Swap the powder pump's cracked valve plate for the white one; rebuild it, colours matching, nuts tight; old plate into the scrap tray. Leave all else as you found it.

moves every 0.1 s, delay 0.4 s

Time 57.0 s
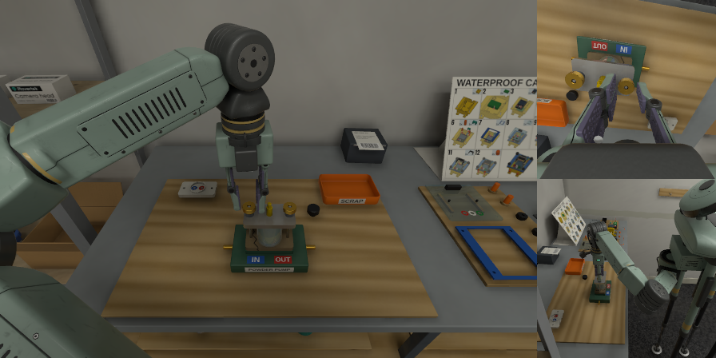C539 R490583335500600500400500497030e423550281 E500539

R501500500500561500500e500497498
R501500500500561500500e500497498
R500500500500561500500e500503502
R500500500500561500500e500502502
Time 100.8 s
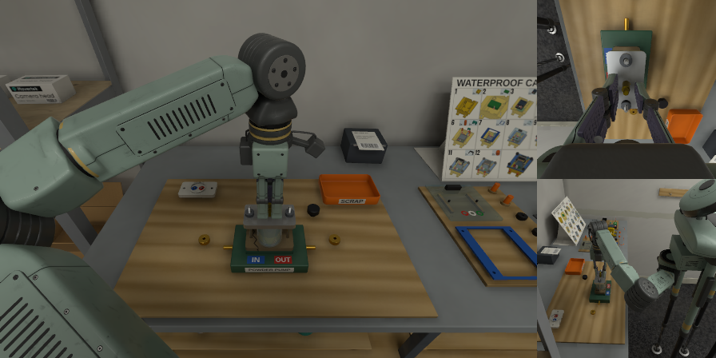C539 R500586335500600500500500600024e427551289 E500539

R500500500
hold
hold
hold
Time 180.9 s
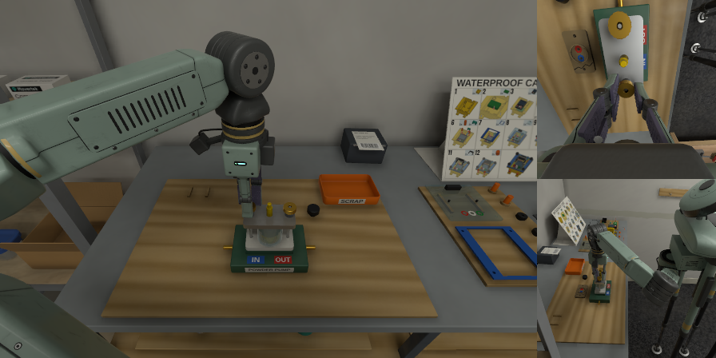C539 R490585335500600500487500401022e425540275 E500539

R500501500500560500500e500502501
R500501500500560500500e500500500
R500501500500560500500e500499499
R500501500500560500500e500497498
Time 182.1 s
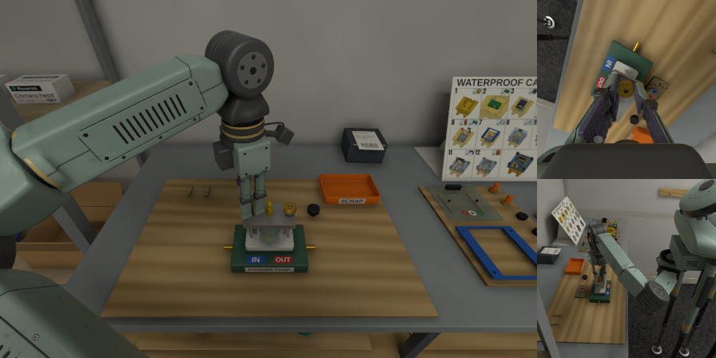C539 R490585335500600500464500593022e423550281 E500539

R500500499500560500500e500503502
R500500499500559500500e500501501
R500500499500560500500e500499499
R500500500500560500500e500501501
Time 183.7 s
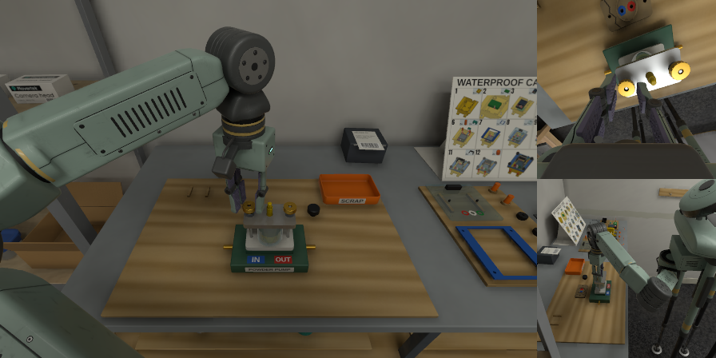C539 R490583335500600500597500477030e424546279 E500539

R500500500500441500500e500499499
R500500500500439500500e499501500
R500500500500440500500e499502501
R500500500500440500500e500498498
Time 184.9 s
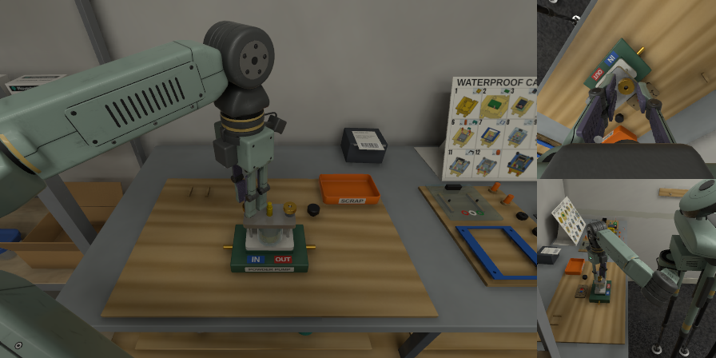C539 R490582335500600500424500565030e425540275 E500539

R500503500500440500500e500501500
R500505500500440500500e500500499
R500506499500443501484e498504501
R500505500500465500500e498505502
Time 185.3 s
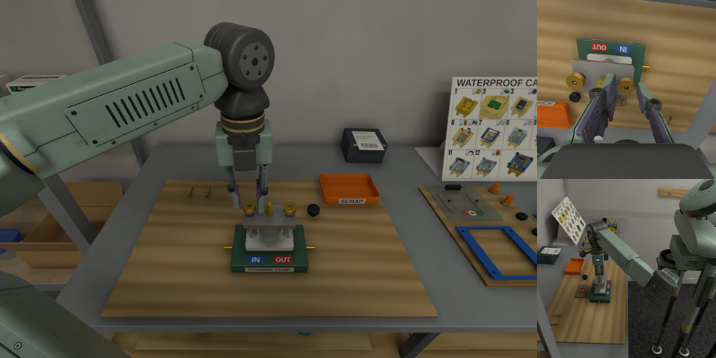C539 R490582335500600500402500481030e425540275 E500539

R500503500500492500500
R500501500500523500500
R500501500500547500500
R500501500500559500500e495525515
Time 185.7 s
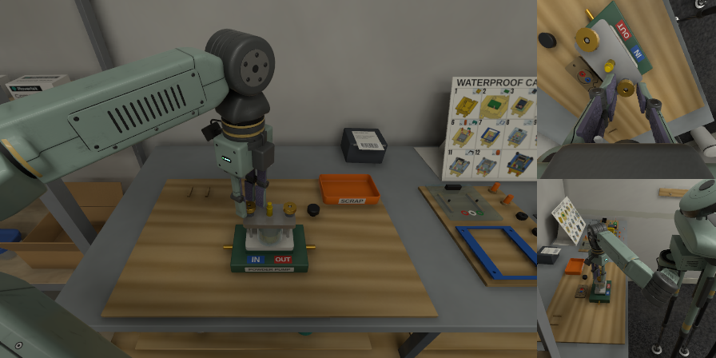C539 R490584335500600500448500415028e425541275 E500539

R500501500500562500500e498516510
R500501500500561500500e499505503
R500501500500561500500e500500500
R500501500500560500500e500503502
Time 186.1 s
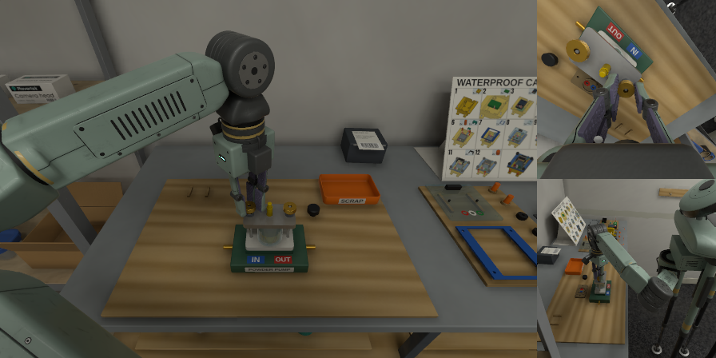C539 R490585335500600500418500443022e423546278 E500539

R500501500499561500500e500503502
R500501500499560500500e501499500
R500501500500560500500e501496498
R500501499500560500500e500500500
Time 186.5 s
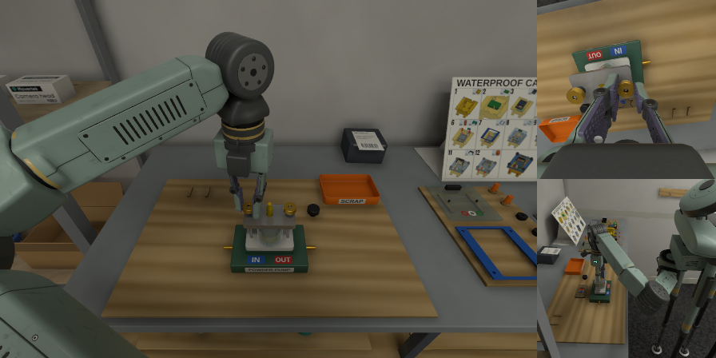C539 R490585335500600501404500529022e423550281 E500539

R500501499500560500500e500501501
R500501499500561500500e500500500
R500501499500561500500e500502501
R500501499500560500500e500503502
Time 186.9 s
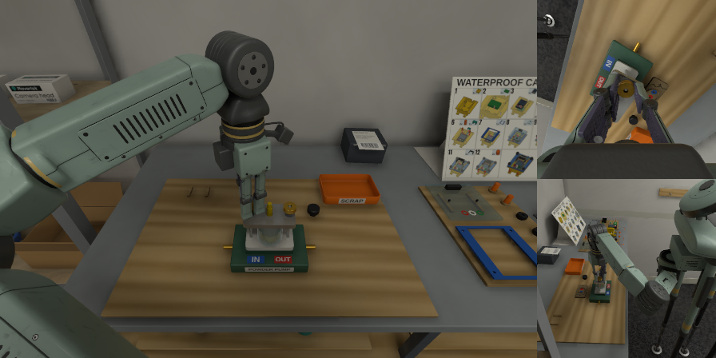C539 R490585335500600500461500592022e423550281 E500539

R500501499500561500500e500501500
R500501499500560500500e501495497
R500501500500561500500e500498498
R499501500500560500500e500502501
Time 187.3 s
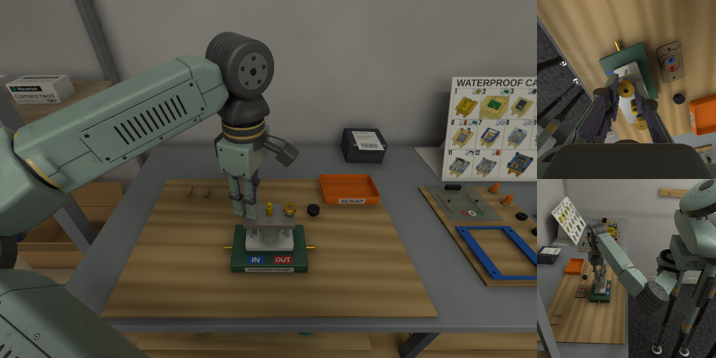C539 R490585335500600500548500588022e423550281 E500539

R499501500500561500500e500501500
R499501500500560500500e499508505
R500501500500557500500
R500501500500536500500
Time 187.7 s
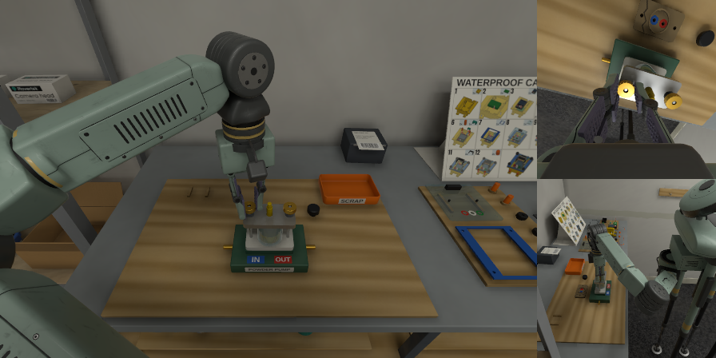C539 R490585335500600500598500518022e423550281 E500539

hold
hold
hold
R500500500500500500510
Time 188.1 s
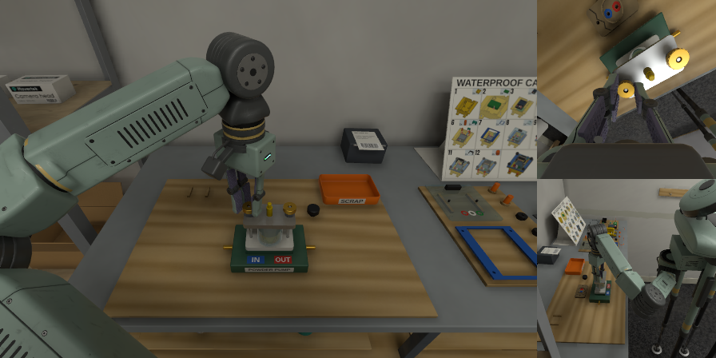C539 R490585335500600500580500440022e423554283 E500539

R500499500500496500508
R500497500500475500500e501484490
R500495500500452500500
R500494500500442500500
R500494501500441500500e507465479
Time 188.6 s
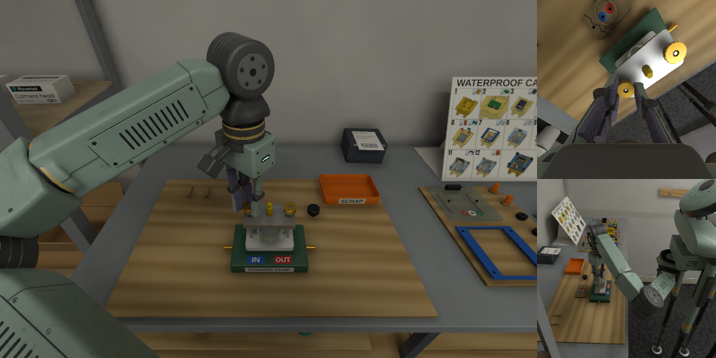C539 R490585335500600500576500436022e423556285 E500539

R500496501500441500500e505476485
R500499500501441500500e501494495
R500500500501440500500e499502500
R499500500500439500500e500499499
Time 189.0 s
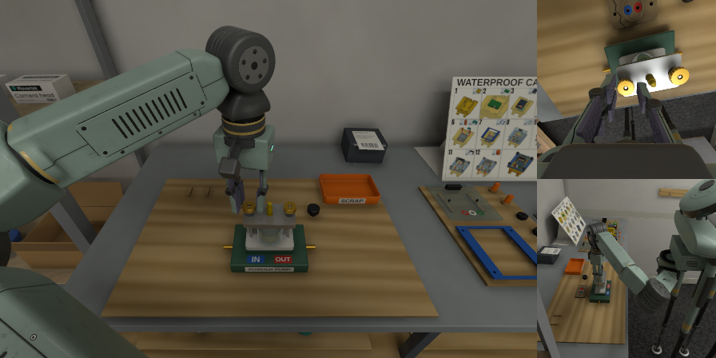C539 R490583335500600500599500489030e424546279 E500539

R500500500500441500500e500499499
R500500500500440500500e499502501
R500500500500439500500e500500500
R500500500500440500500e500499499
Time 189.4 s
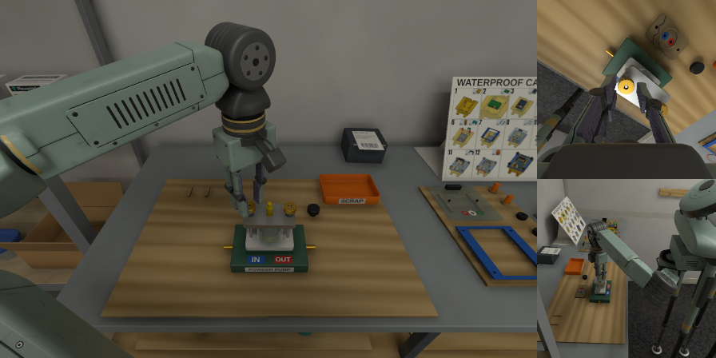C539 R490582335500600500571500570030e425540275 E500539

R500500500500440500500e500498498
R500500500500440500500e500500500
R499500500500440500500e499503501
R500500500501440500500e499504502
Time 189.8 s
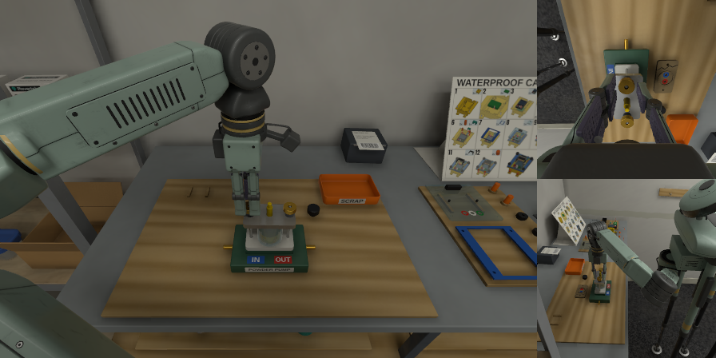C539 R490582335500600500491500600030e425540275 E500539

R500500500501441500500e501498499
R500501500500440500500e501497499
R500502500500440500500e500501501
R500503500500440500500e499503501
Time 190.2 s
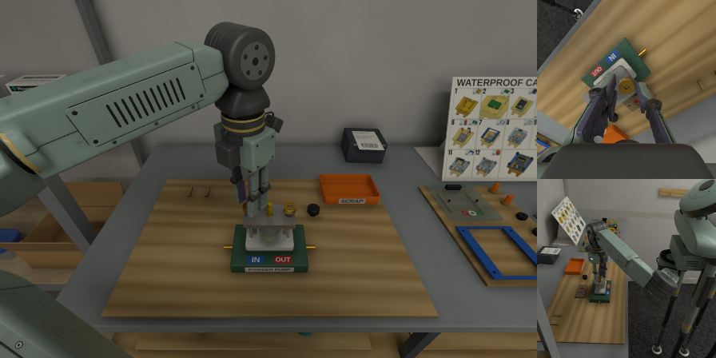C539 R490582335500600500416500555030e425540275 E500539

R500505499500440500500e500498498
R500506499500443500484e499500499
R500505500500463500500e499502500
R500504501500490500500
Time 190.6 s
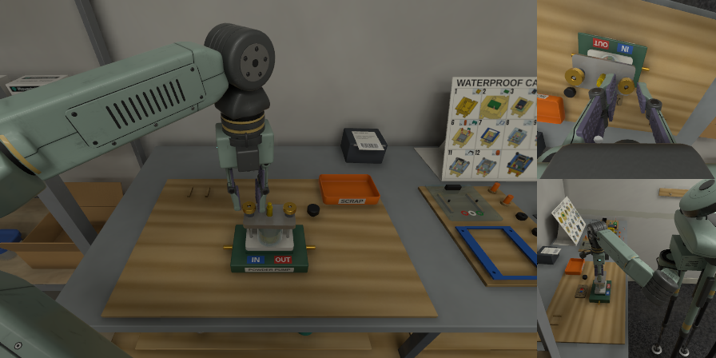C539 R490583335500600500405500470030e425540275 E500539

R500501500500523500500
R500501500500548500500
R500501500500558500500
R500501500500562500500e497518511
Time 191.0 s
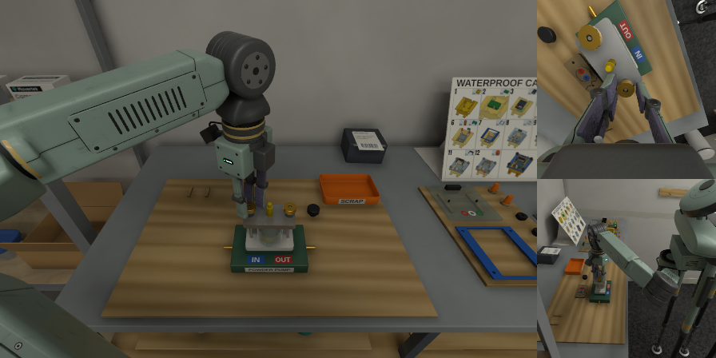C539 R490585335500600500450500413025e425541275 E500539

R500501500499561500500e499505503
R500501500499560500500e500502502
R500501500500560500490e500503502
R500501500500560500500e500500500
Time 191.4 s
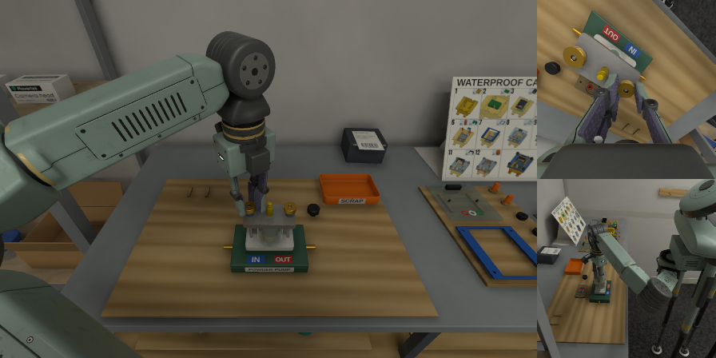C539 R490585335500600500412500452022e423549280 E500539

R500501500500562500500e501496498
R500501500500560500500e500499499
R500501500500561500500e501502502
R500501500500560500500e501500500
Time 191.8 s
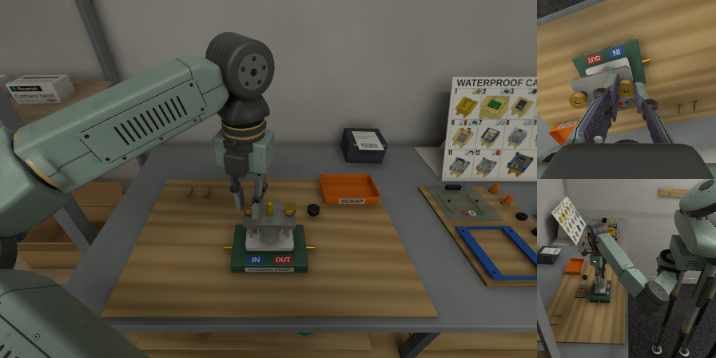C539 R490585335500600500407500538022e423551281 E500539

R500501500500560500500e500500500
R500501500500560500500e500503503
R500501500500560500500e500501501
R500501499500560500500e501496498
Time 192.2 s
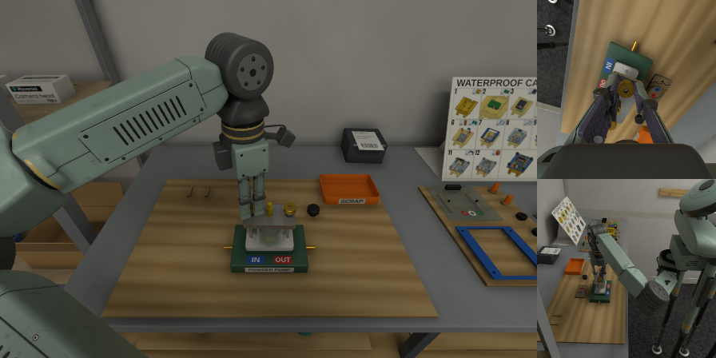C539 R490585335500600500473500596022e423550281 E500539

R500501499500560500500e501497498
R500501499500560500500e500502501
R500501500500561500500e500501501
R500501500500560500500e500499500
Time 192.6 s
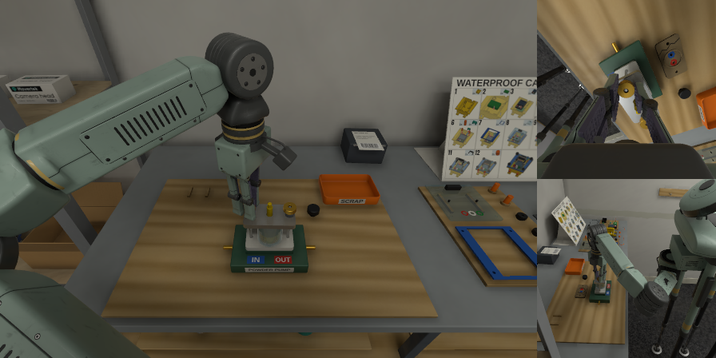C539 R490585335501600500557500582022e423551281 E500539

R500501500500560500500e499505503
R500501500500556500500
R500501500500535500500
R500501500500513500500
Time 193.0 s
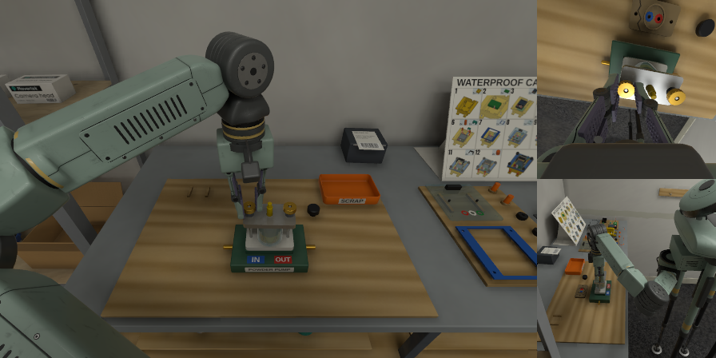C539 R490585335500600500600500506022e423550281 E500539

hold
hold
hold
R500500500500500500510
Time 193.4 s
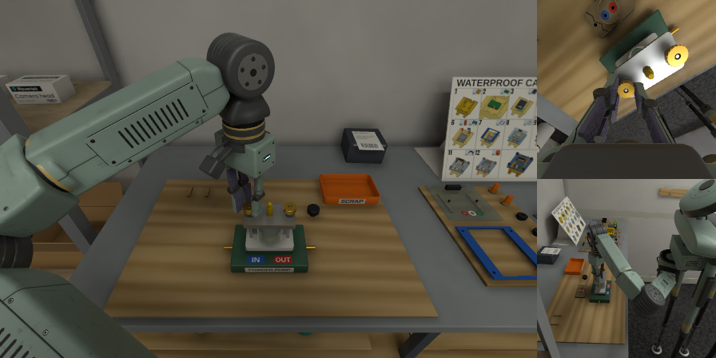C539 R490585335500600499578500438022e423555284 E500539

R500499500500496500508
R500497500500475500500e501484490
R500495500500452500500
R500493500501441500500
R500494500501441500500e507467479
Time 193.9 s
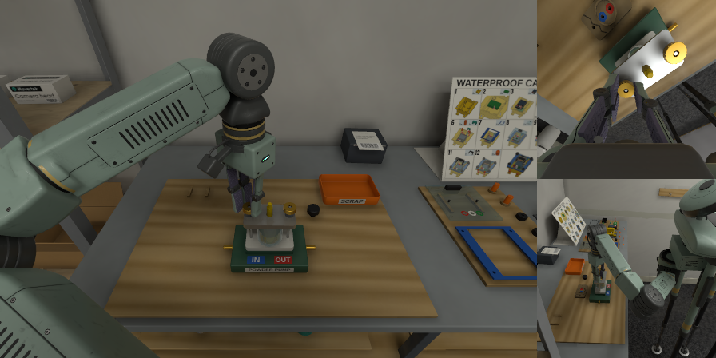C539 R490585335500600499576500435023e423555284 E500539

R500497500500440500500e505479487
R500499500500440500500e501496498
R500500501500441500500e498505503
R499500501500441500500e500501500
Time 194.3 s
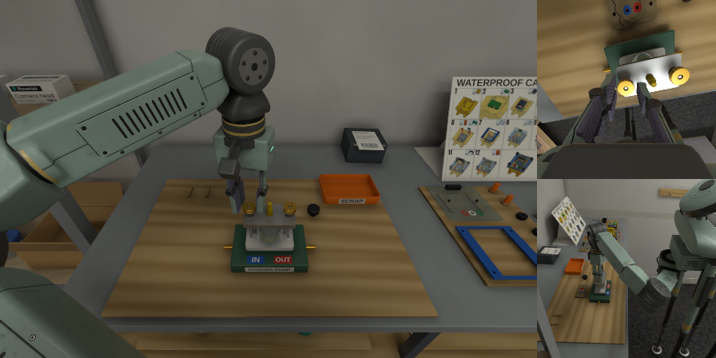C539 R490583335500600500599500488030e424546279 E500539

R500500500500440500500e500499498
R500500500500440500500e500499499
R500500500501440500500e499501500
R500500500501440500500e499503501
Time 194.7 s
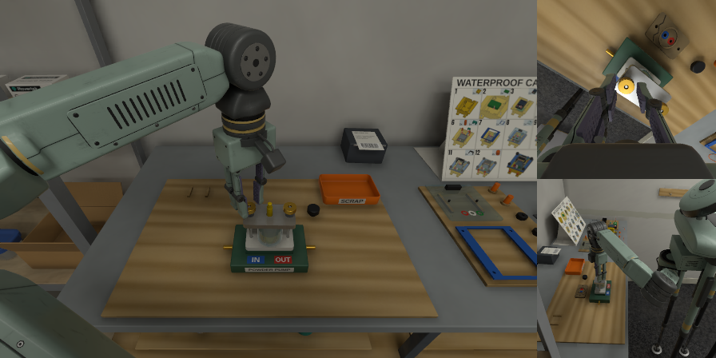C539 R490583335500600500573500569030e425541276 E500539

R500500500500440500500e500498499
R500500500500441500500e501497499
R500500500500439500500e500500500
R500500500500441500500e499502500
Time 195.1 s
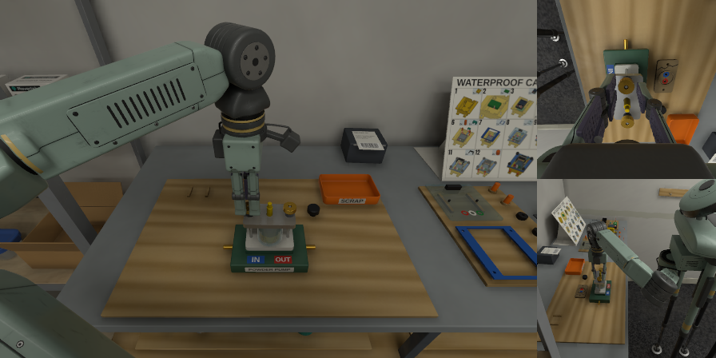C539 R490582335500600500492500600030e425541275 E500539

R500500500500441500500e499501500
R500500499500440500500e500498498
R500500499500440500500e500499498
R500500500500439500500e499502501
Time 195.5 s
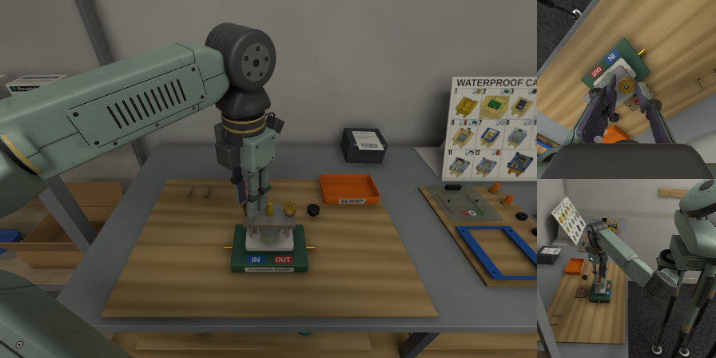C539 R490582335500600500418500557030e425540275 E500539

R500502500500440500500e499501500
R500504500500441500500e499500499
R500505500500439500500e500500499
R500506500500444500484e498505502
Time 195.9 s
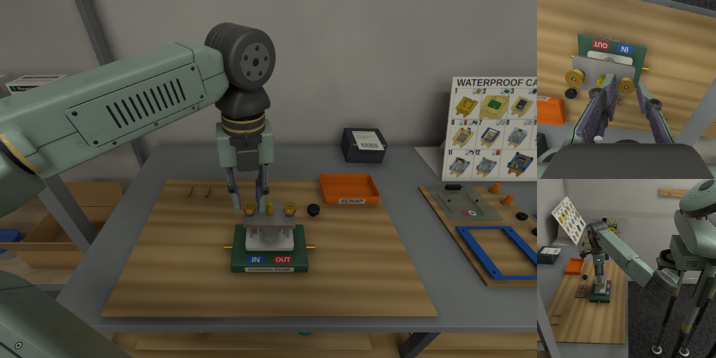C539 R490582335500600500404500472030e425540275 E500539

R500505500500464500500e498507503
R500503500500491500500e498507504
R500501500500522500500
R500500500500547500500
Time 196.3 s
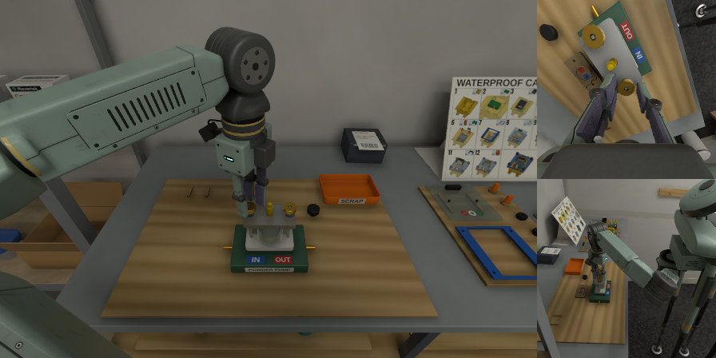C539 R490584335500600500460500408030e425540275 E500539

R500500500500558500500e497519512
R500500500500559500500e499510506
R500500501500561500500e499505503
R500500501500561500500e500500500
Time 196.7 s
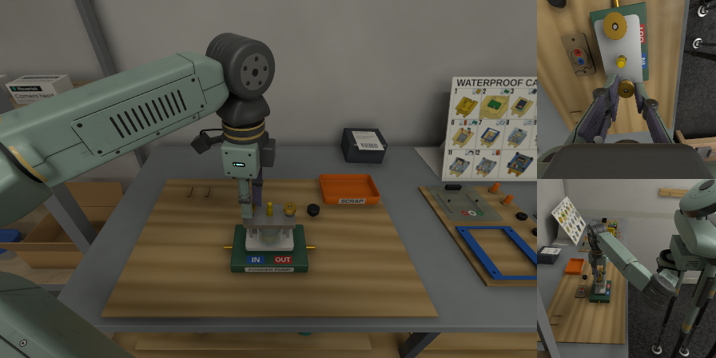C539 R490585335500600500477500403023e424544277 E500539

R500500500500559500500e500500500
R500500500500559500500e500503502
R500500500500561500500e500501501
R501500500500560500500e500498499
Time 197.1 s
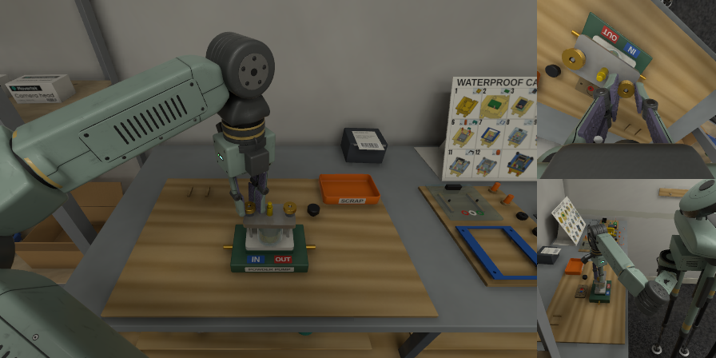C539 R490585335500600500411500455022e423550281 E500539

R501500500500560500500e500501501
R501500500500560500500e500501501
R500500500500561500500e500498498
R500500500500561500500e501495497
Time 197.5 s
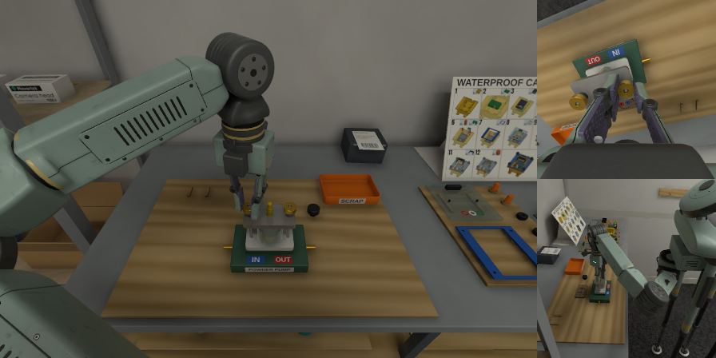C539 R490585335500600500409500540022e423551281 E500539

R500500500500559500500e500501501
R500500499500561500500e500503502
R500500499500560500500e501499500
R500500499500561500500e500500500
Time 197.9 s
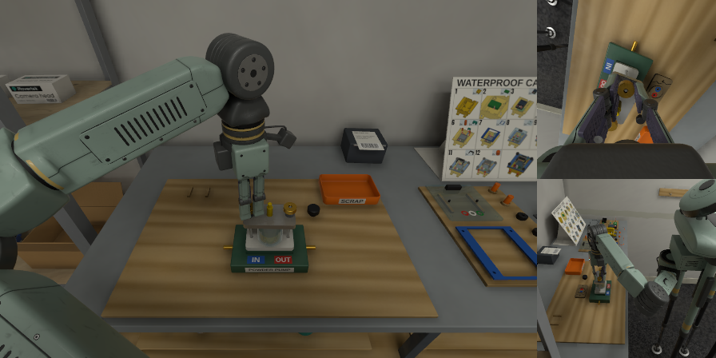C539 R490585335500600500474500597022e423550281 E500539

R500500499500561500500e500502502
R500500499500561500500e500500500
R500500500500560500500e500500500
R500500500500561501500e500504503
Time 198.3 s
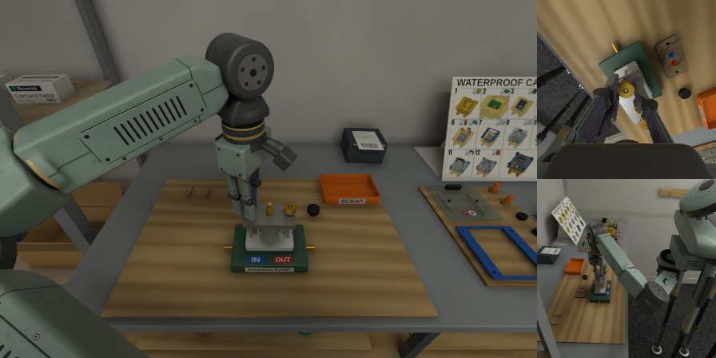C539 R490585335500600500558500582022e423550281 E500539

R500500501500561500500e500504503
R500500501500558500500e499507504
R501500501501536500500
R500500500500513500500
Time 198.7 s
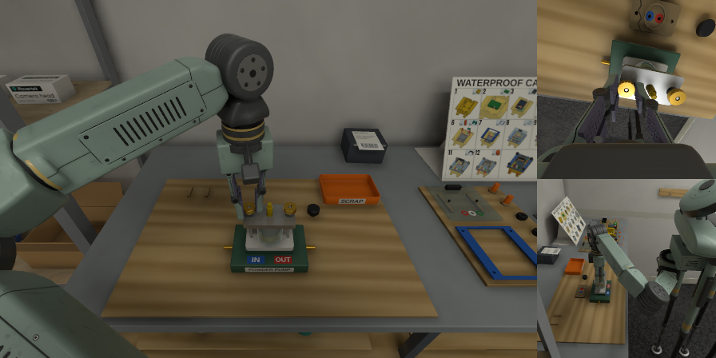C539 R490585335501600500600499507023e423551281 E500539

hold
R500500500500501500500
R499500500500501500510
hold
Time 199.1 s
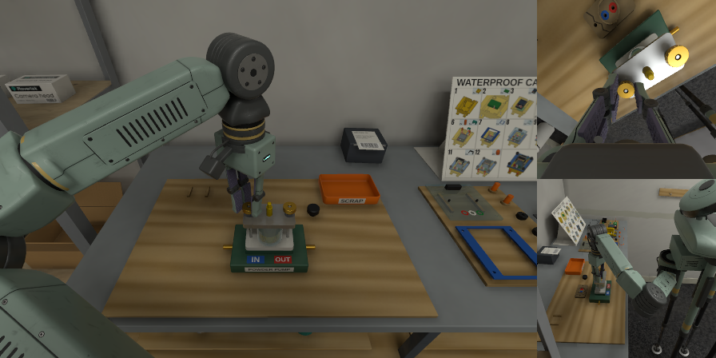C539 R490585335500600500579500438022e422553283 E500539

hold
hold
R501499500
R501490500
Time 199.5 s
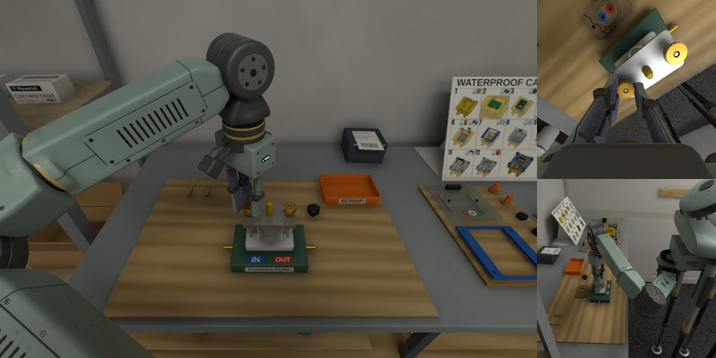C539 R490585335500600500577500436022e423553283 E500539

R502481500500496500500
R510478500500480500500e510473497
R521481500500461500500e516461495
R532490500500449500500e521456496
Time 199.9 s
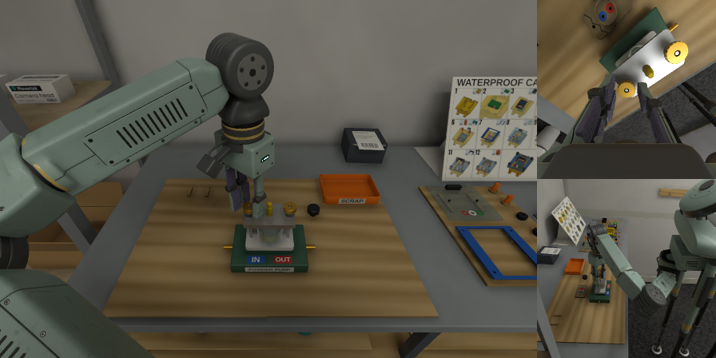C539 R490585335500600500577500436032e423553283 E500539

R537499500500446500500e524460500
R534504500500452500500e519480510
R527504500500462499500e511501519
R515503500500478499500e504508515
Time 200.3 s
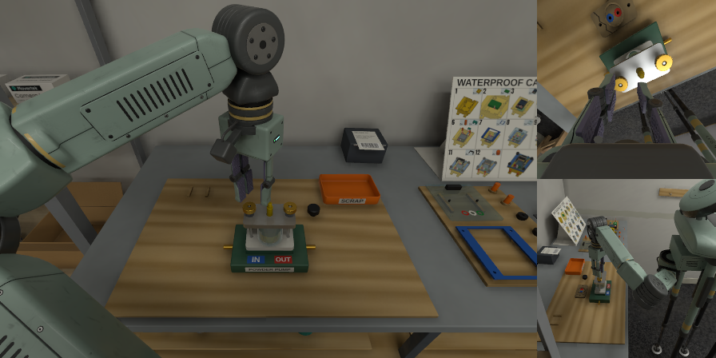C539 R495577335500600500592500460032e427543282 E500539

Re501505506
hold
hold
hold
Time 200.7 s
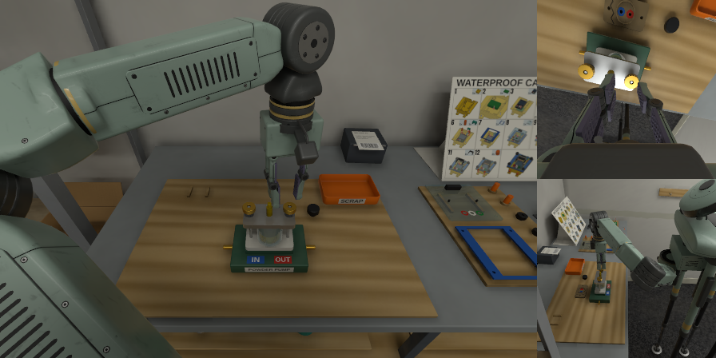C539 R509577335500600500596500528032e435534286 E500539

hold
R500508500e496511506
R500516500e494521512
R500519500e495519510
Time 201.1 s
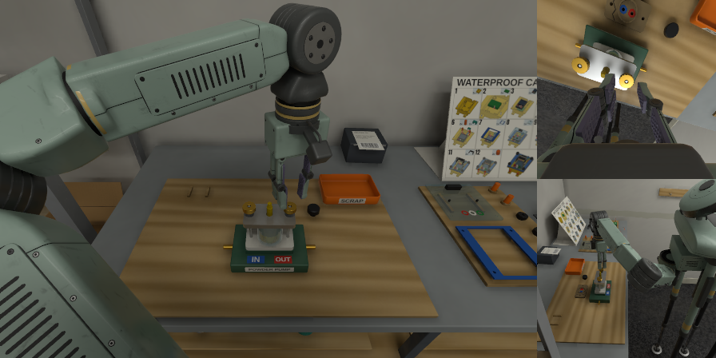C539 R510577335500600500594500534032e435535287 E500539

R500516500501500500482
R500509500
R500503500
hold
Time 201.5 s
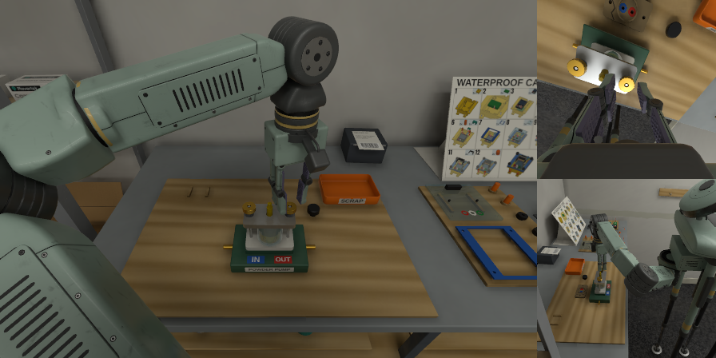C539 R510582335500600500594500534032e434539290 E500539

hold
hold
hold
R500500500500523500500
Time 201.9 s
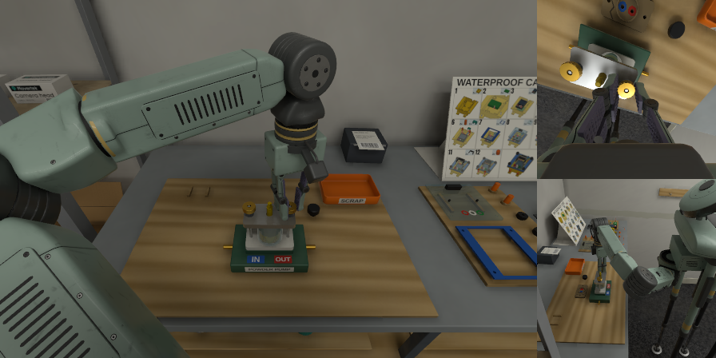C539 R510585335500600501594499534023e433542291 E500539

R500500500500546500500
R500500500499557501500e500525518
R500501500500557501500e501512509
R500500500500557500500e500513508
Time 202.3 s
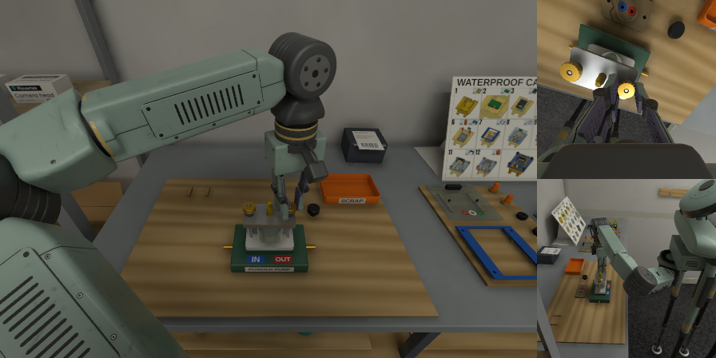C539 R510585335500600501595499531022e433542291 E500539

R501500501500554500500e500514509
R501500501500535500500
Re500502501
hold
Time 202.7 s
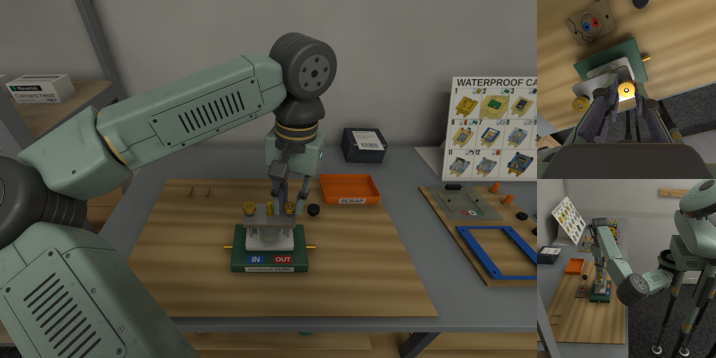C539 R510585335500600500588500453022e432550297 E500539

R500500500
R500500500500501500511
hold
hold
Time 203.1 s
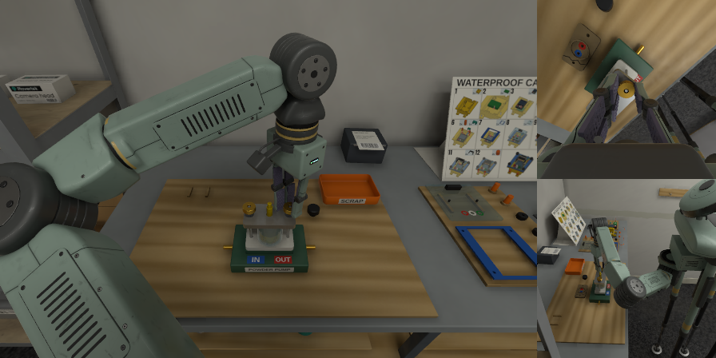C539 R510585335500600500562500422022e433554299 E500539

hold
R500499500500499500513
R500492500
R501486501500496500500
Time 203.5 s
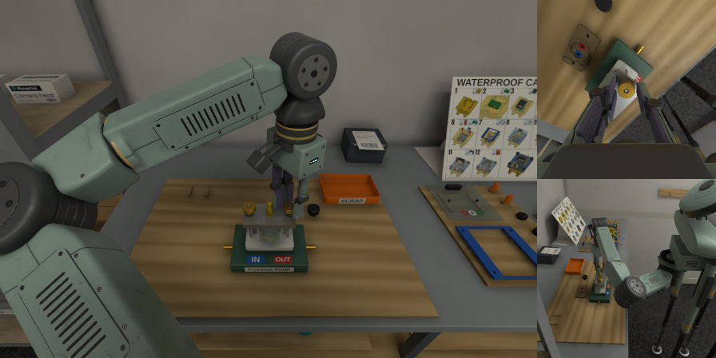C539 R510585335500600500561500421033e433554299 E500539

R505487507500486500500
R509492515500474500500
R515503523500462500500e515477503
R519512529500453500500
